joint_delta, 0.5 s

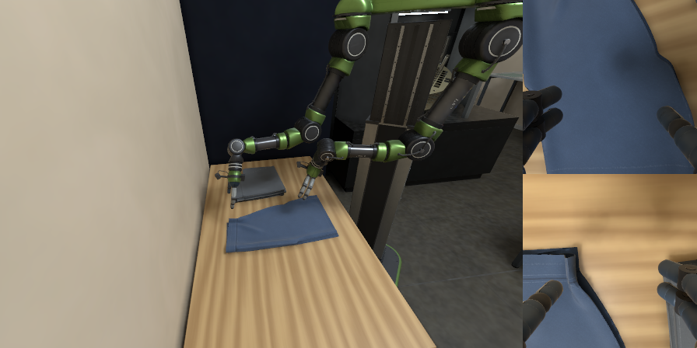R joints 41 19 71 36 -77 89, 539 -543 108, 10 -18 -98, -75 -66 5, 90, tips 0 -54 145, 12 53 147, -12 53 147. L joints -62 14 79 23 -76 72, 345 -275 114, 45 -23 -86, -85 -39 -34, 89, tips 0 54 146, 12 -53 147, -12 -52 147. Torso joints 766. Base. Camera 1194 83 761, -71 -49 -51, -55 84 -4

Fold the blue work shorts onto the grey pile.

R467445581443443414501t500500500i500501500m500500500 L570537456419438237501t500500500i500500500m500500500 B500500500
